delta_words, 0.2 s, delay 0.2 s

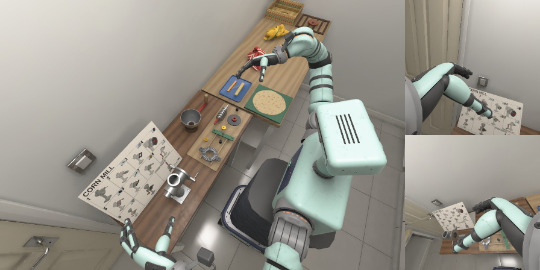R 170 468 523, -54 35 -77, -67 37 64, 81, tips 13 -10 103, 18 89 104, 3 90 105. L -121 467 43, -20 50 84, 97 22 10, 81, tips 13 10 103, 18 -89 104, 3 -89 105. Base. Camera 982, 0 86 51, 100 0 0

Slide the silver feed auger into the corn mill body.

R left 4 down 21 near 21 tipnear 45 cw 5 tipright 18 L right 0 B500500500
